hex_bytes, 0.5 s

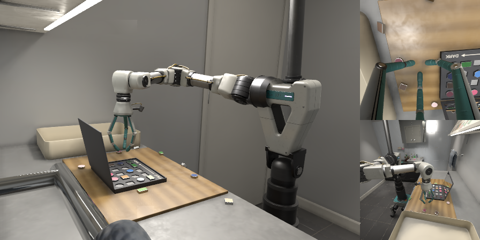R -230 335 1099, 0 100 -1, 0 -1 -100, 31, tips 0 -22 199, 19 11 199, -19 11 200. Base. Camera 1228, 1 18 98, 100 -4 0

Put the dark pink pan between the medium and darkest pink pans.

6B05ED8337EE80EA2BD2B800800800800800800800800800800800800
